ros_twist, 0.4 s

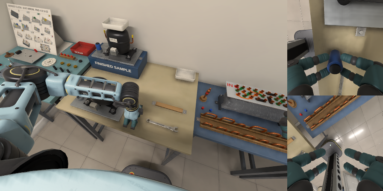R 313 -387 1046, 0 0 -100, -62 -79 0, 37, tips 18 -27 111, 19 26 111, -19 27 111, -19 -27 111. L 364 122 833, 0 0 -100, 100 -7 0, 21, tips 19 18 109, 19 -19 109, -19 -18 109, -19 19 109. Base. Camera 124 15 1393, 58 13 -80, 22 -97 0

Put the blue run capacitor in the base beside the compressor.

right_twist: {linear: {x: 0.000, y: 0.000, z: 0.000}, angular: {x: 0.00, y: 0.00, z: 0.00}}
right_gripper: {position: 0.037}
right_thumb: {thumb_x: 0.000, thumb_y: 0.000, thumb_z: 0.000}
right_index: {index_x: 0.000, index_y: 0.000, index_z: 0.000}
right_middle: {middle_x: 0.000, middle_y: 0.000, middle_z: 0.000}
right_ring: {ring_x: 0.000, ring_y: 0.000, ring_z: 0.000}
left_twist: {linear: {x: 0.000, y: 0.000, z: 0.000}, angular: {x: 0.00, y: 0.00, z: 0.00}}
left_gripper: {position: 0.006}
left_thumb: {thumb_x: 0.000, thumb_y: -0.017, thumb_z: 0.000}
left_index: {index_x: 0.000, index_y: 0.018, index_z: 0.000}
left_middle: {middle_x: 0.000, middle_y: 0.018, middle_z: 0.000}
left_ring: {ring_x: 0.000, ring_y: -0.018, ring_z: 0.000}
cmd_vel: {linear: {x: 0.000, y: 0.000}, angular: {z: 0.000}}
